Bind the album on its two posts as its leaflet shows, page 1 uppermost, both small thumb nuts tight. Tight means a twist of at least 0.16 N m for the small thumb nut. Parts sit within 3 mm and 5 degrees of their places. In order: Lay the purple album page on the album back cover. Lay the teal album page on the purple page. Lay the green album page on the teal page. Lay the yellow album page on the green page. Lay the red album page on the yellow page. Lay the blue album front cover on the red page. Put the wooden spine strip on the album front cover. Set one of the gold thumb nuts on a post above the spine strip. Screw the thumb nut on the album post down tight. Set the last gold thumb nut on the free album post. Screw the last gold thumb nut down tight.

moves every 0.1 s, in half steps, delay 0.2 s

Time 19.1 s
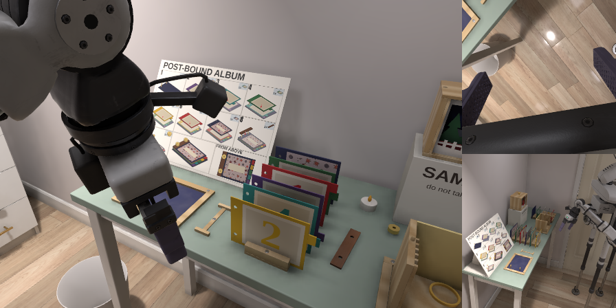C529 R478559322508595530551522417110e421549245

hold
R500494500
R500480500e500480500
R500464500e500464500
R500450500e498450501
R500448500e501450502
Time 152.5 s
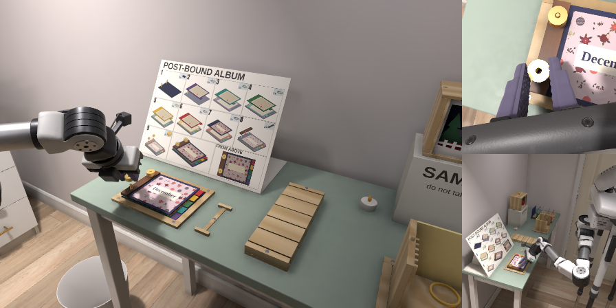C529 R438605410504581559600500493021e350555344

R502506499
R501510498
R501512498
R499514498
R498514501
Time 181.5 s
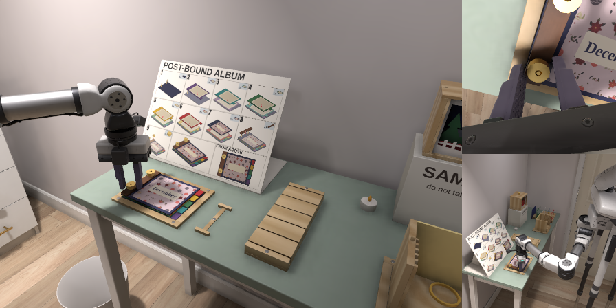C529 R438611409500600500599500512030e361550361

R500500500500380500500
R500500500500382500500
R500500500498382501470e503526497
R500500500498382501500
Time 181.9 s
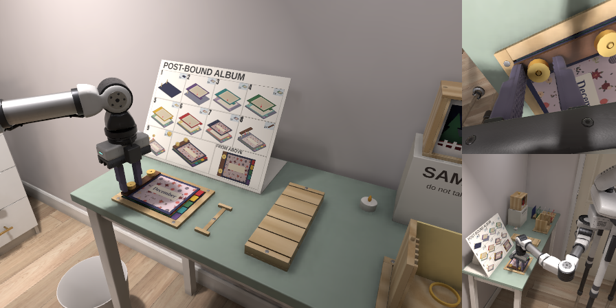C529 R438611410500600500558500582030e361554361

R500500500499390502500
R500500500501428502500
R500500500500470500500
R500500500500494500500
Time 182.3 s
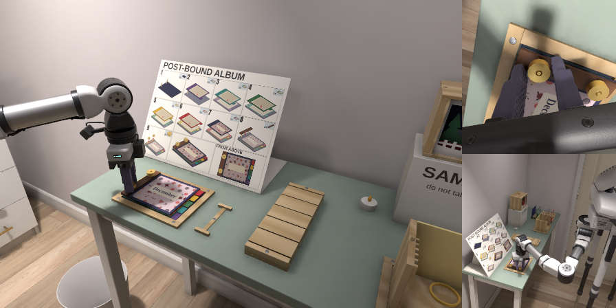C529 R438611409500600500485500599023e362558360

hold
hold
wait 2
R500500500500546500500
R500500500500592500500
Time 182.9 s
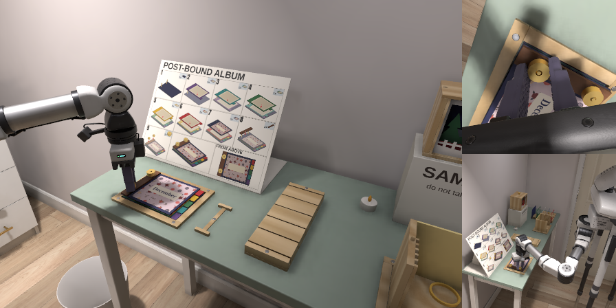C529 R438611409500600500479500598022e362559360

R500500500500618500500
R500500500499618498500e499484502
R500502500499620498500
R500502500501620498500
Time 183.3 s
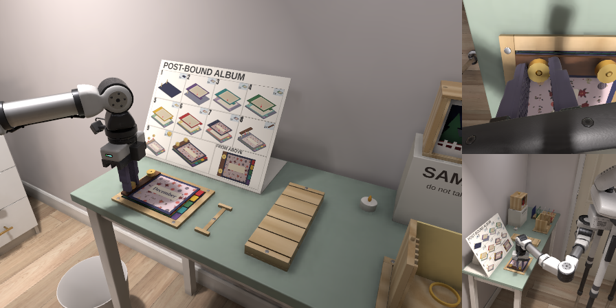C529 R438611409499600500538500593022e362555361

R500502500501620498500
R500500500501618498500
R500500500499618498500
R500500500499620498500e498488501
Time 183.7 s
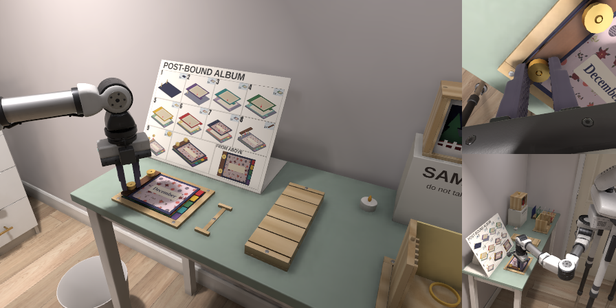C529 R438611409500600500594500535022e361552361

R500502500499620498500
R500502500501620498500
R500502500501618498500
R500502500499618498500
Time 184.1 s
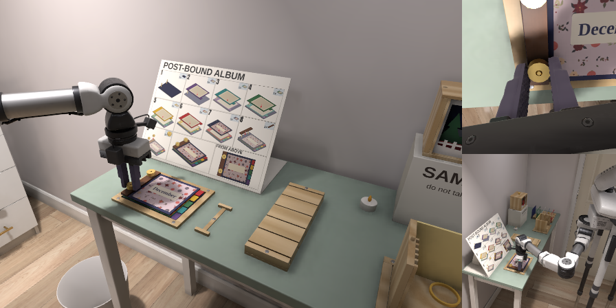C529 R438611409499600500590500456022e361548362

R500502500499620498500e503490503
R500502500499620498500
R500502500499620498500
R500502500499618498500
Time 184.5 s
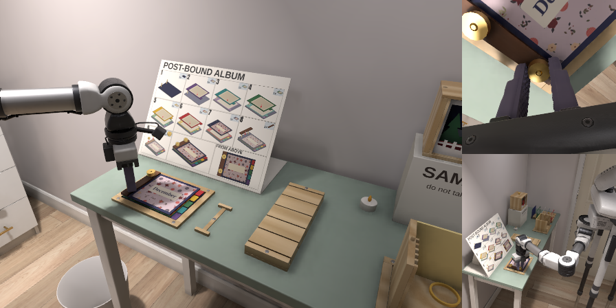C529 R438611410500600500528500404022e361545362

R500502500499620498500e498494499
R500502500499620498500
R500502500500620500500
R500502500502618499500
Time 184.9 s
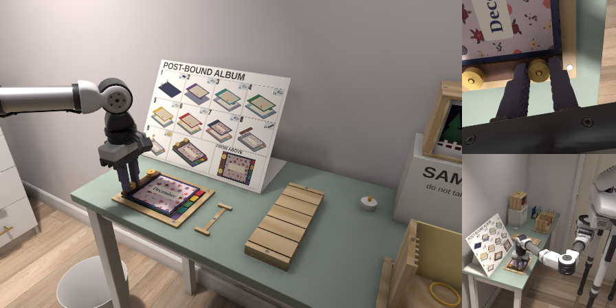C529 R438611410500600500449500414022e361543362

R500502500502620499500
R500500500499616498500e500498500
R500500500500590500500
R500500500500500500500
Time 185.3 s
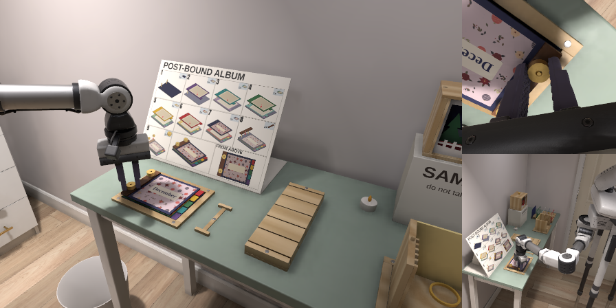C529 R438611410500600500402500478021e361540362

hold
hold
hold
hold
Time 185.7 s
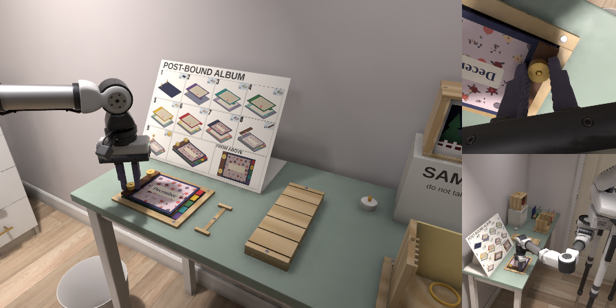C529 R438611409500600500401500488021e361541362

R501500502500502500500
R501500502500524500500
R500500500500548500500
R499500498500552500500
R499500498500542500500
R500500500500524500500
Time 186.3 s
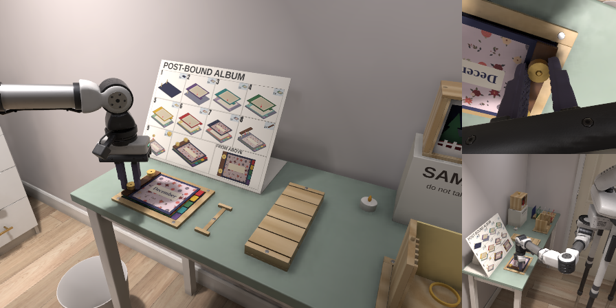C529 R438611410500600500400500503021e361540363

hold
hold
R500500500500510500500
R500500500500520500500
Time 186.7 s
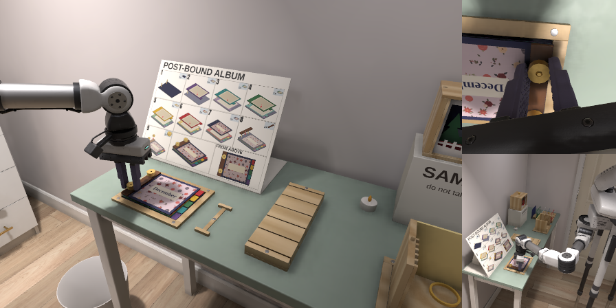C529 R438611410500600500402500521022e361540363

hold
R500500500500508500500
hold
hold
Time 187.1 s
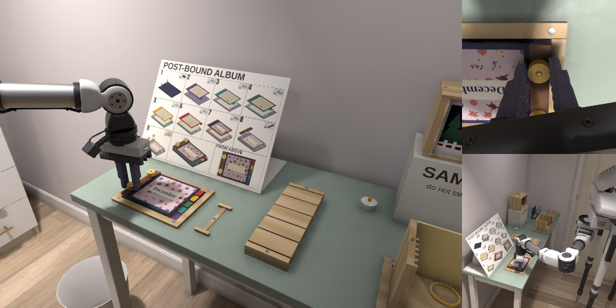C529 R438611410500600500404500529022e361539363

R500500500499520498500
R500500500499536498500
R500500500500530500500
hold
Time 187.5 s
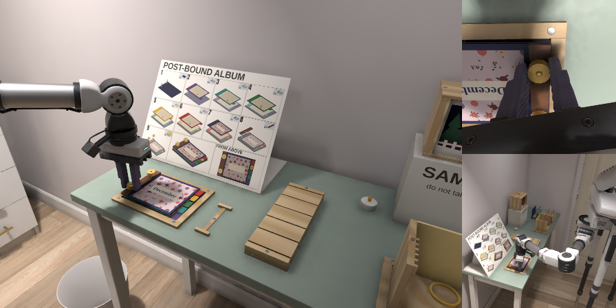C529 R438611410500600500406500533022e361539363

hold
R500500500500526500500
R500500500501550498500
R500500500501552498500
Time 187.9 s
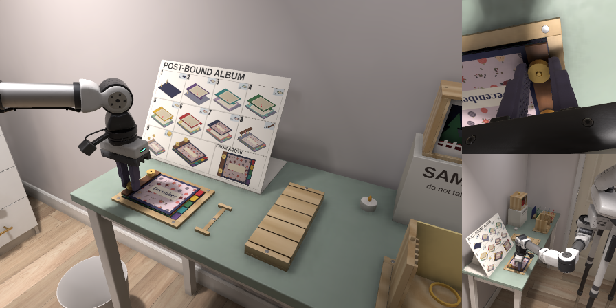C529 R438611410500600500411500545022e361539363

R500500500500538500500
R500500500500522500500
R500500500500510500500
hold
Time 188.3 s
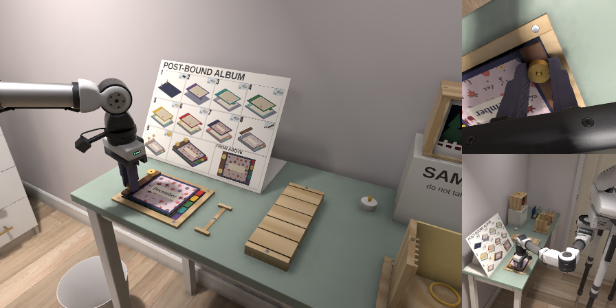C529 R438611410500600500428500569022e361538362

hold
R500500500500502500512
hold
hold
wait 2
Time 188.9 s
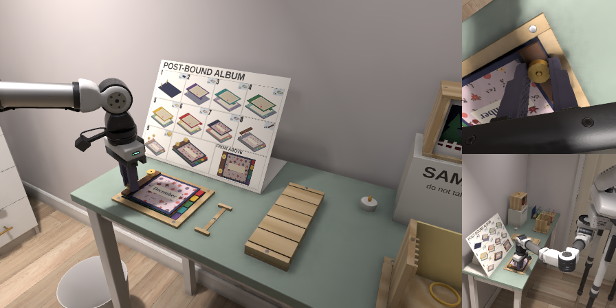C529 R438611410500600500431500572022e361538363

hold
R499490498500500500506
R499474498
R496456499494488502500
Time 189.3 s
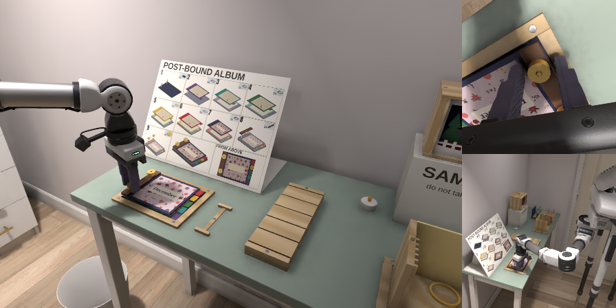C529 R438611410500600500431500572034e361538363

R490446501485468504500
R484444500476450504500
R483446499471438506500
R483446499469434507500
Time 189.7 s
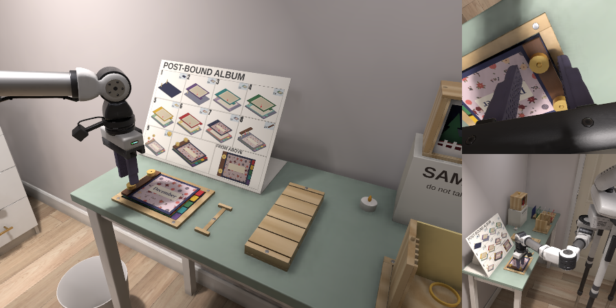C529 R437604409499600496424502566040e362534363

R483446499469434507500
R483446499469434507500
R483446499469432507500
R485448500469434507500
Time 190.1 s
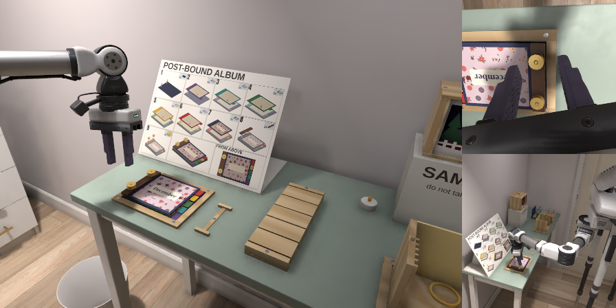C529 R434593409502597476404508526040e363529364

R485450500469436507500
R490458501474446505500
R492470500480462503500
R496482499488478503500
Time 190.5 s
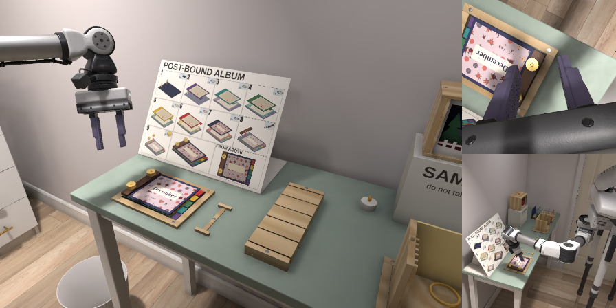C529 R431582409513590459402505478040e364525364

R498492501
hold
hold
hold
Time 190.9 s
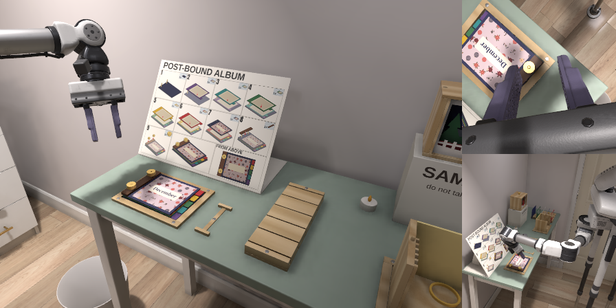C529 R430578409520587454408500460040e363523363

hold
hold
hold
hold
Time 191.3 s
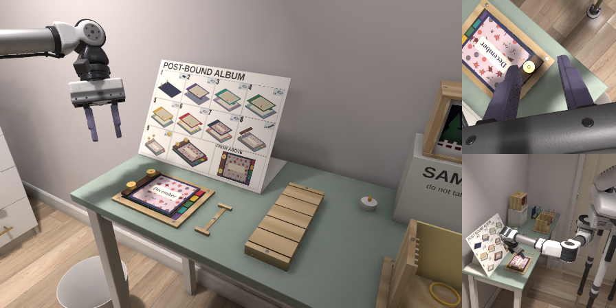C529 R430578409520587454408500460040e363523363

hold
hold
hold
hold
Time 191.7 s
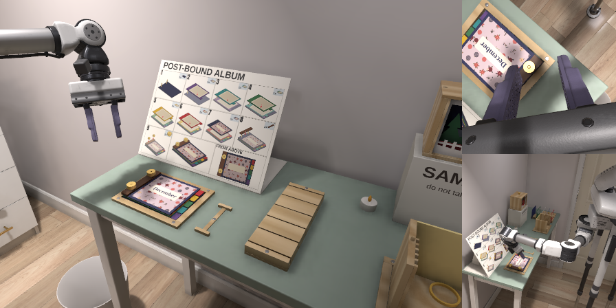C529 R430578409520587454408500460040e363524363

done
